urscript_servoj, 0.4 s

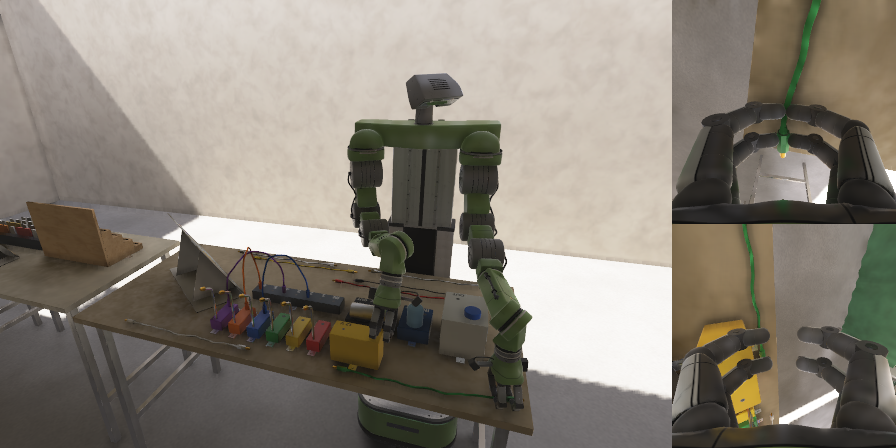R joints -24 0 76 36 23 -111 58, 616 -26 141, 41 -7 -91, 91 0 41, 26, tips 18 -21 130, 18 21 131, -18 21 130, -18 -21 131. L joints 9 24 48 22 34 -114 41, 620 294 19, -1 6 -100, -98 -21 -1, 0, tips 18 9 130, 18 -7 130, -18 -13 130, -18 12 130. Torso joints 673. Base. Camera 1449 133 827, -88 -29 -38, -30 95 -3
servoj([-0.4111, 0.0044, 1.3319, 0.6270, 0.4029, -1.9394, 1.0062]) # right
rq_move(202) # right
set_thumb([0.018, -0.021, 0.130]) # right
set_index([0.018, 0.021, 0.131]) # right
set_middle([-0.018, 0.021, 0.130]) # right
set_ring([-0.018, -0.021, 0.131]) # right
servoj([0.1495, 0.4128, 0.8427, 0.3796, 0.5990, -1.9956, 0.7144]) # left
rq_move(255) # left
set_thumb([0.018, 0.009, 0.130]) # left
set_index([0.018, -0.007, 0.130]) # left
set_middle([-0.018, -0.013, 0.130]) # left
set_ring([-0.018, 0.012, 0.130]) # left
set_torso([0.673])
set_base([0.000, 0.000, 0.0000])

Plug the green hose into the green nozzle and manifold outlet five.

servoj([-0.3958, 0.3538, 1.1382, 0.3113, 0.5762, -2.0604, 1.0775]) # right
set_index([0.018, 0.020, 0.131]) # right
set_ring([-0.018, -0.022, 0.130]) # right
servoj([0.2965, 0.4166, 0.8877, 0.3196, 0.6062, -2.0059, 0.9382]) # left
set_thumb([0.018, -0.009, 0.116]) # left
set_index([0.018, 0.021, 0.107]) # left
set_middle([-0.018, 0.015, 0.110]) # left
set_ring([-0.018, -0.014, 0.110]) # left
set_base([0.000, 0.000, -0.0001])
